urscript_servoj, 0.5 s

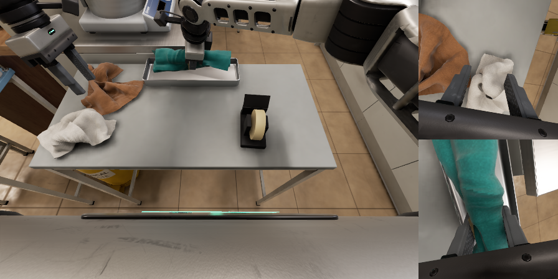R joints 85 2 -98 61 73 -63 -27, 586 53 883, 38 14 -92, 93 0 38, 36. L joints 88 63 -88 95 105 -92 -57, 421 302 947, -17 -21 -96, -98 0 18, 48. Torso joints 397. Base. Head 0 62. Camera 104 0 1251, 47 0 -88, 0 -100 0
servoj([1.4834, 0.0278, -1.7122, 1.0605, 1.2763, -1.0916, -0.4673]) # right
rq_move(173) # right
servoj([1.5417, 1.1056, -1.5436, 1.6549, 1.8316, -1.6113, -0.9937]) # left
rq_move(143) # left
set_torso([0.397])
set_base([0.000, 0.000, 0.0000])
set_head([0.0023, 1.0826])

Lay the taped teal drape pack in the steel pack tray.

servoj([1.4699, 0.0067, -1.7105, 0.9911, 1.2608, -1.0602, -0.5080]) # right
rq_move(179) # right
set_head([0.0048, 1.0808])
